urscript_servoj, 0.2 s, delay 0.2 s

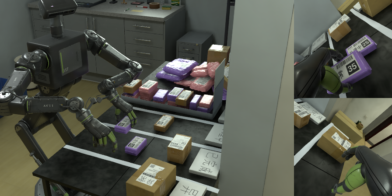R joints 68 65 -73 99 58 -53 36, 559 -329 185, 8 1 -100, 99 9 8, 84, tips 15 -3 125, 23 96 125, 6 96 125, -10 40 66, -21 39 59. L joints 56 18 -85 111 16 -98 91, 435 5 92, 7 1 -100, -99 -10 -7, 65, tips 15 -8 124, 24 -88 125, 7 -88 125, -10 -42 56, -22 -42 51. Torso joints 414. Base. Camera 1407 -1339 1073, -47 76 -45, 85 52 -2
servoj([1.1946, 1.1300, -1.2721, 1.7350, 1.0075, -0.9288, 0.6303]) # right
rq_move(33) # right
set_thumb([0.015, -0.003, 0.125]) # right
set_index([0.023, 0.096, 0.125]) # right
set_middle([0.006, 0.096, 0.125]) # right
set_ring([-0.010, 0.040, 0.066]) # right
set_little([-0.021, 0.039, 0.059]) # right
servoj([0.9762, 0.3215, -1.4818, 1.9433, 0.2802, -1.7146, 1.5801]) # left
rq_move(82) # left
set_thumb([0.015, -0.008, 0.124]) # left
set_index([0.024, -0.088, 0.125]) # left
set_middle([0.007, -0.088, 0.125]) # left
set_ring([-0.010, -0.042, 0.056]) # left
set_little([-0.022, -0.042, 0.051]) # left
set_torso([0.414])
set_base([0.000, 0.000, 0.0000])

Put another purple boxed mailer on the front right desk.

servoj([1.1959, 1.1287, -1.2718, 1.7378, 1.0058, -0.9321, 0.6331]) # right
rq_move(32) # right
set_index([0.023, 0.097, 0.126]) # right
servoj([0.9438, 0.1011, -1.5320, 1.6760, 0.2261, -1.6506, 1.6040]) # left
rq_move(121) # left
set_thumb([0.018, -0.043, 0.118]) # left
set_index([0.022, -0.071, 0.124]) # left
set_middle([0.006, -0.070, 0.122]) # left
set_ring([-0.010, -0.043, 0.056]) # left
set_little([-0.021, -0.042, 0.051]) # left
set_base([0.000, 0.000, 0.0004])
